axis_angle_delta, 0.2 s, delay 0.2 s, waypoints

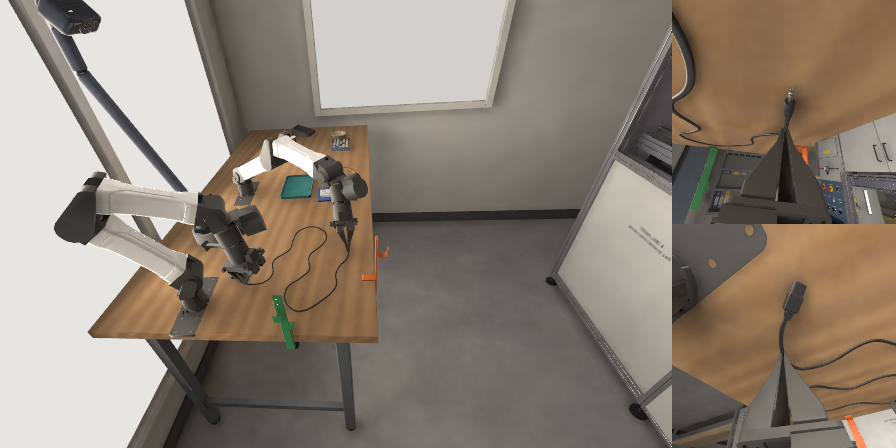R 190 -248 829, 21 -5 -98, 34 94 2, 2. L 490 -117 818, 10 -60 -79, 99 9 5, 3. Camera 502 -852 1459, -5 80 -59, 100 1 -7

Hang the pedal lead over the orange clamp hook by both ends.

right position: 3.8 -0.1 4.8; rotation: 0.16 -0.96 0.22 2.7; gripper: 0.2
left position: -0.3 -0.9 5.5; rotation: -0.33 -0.88 -0.35 6.7; gripper: 0.2
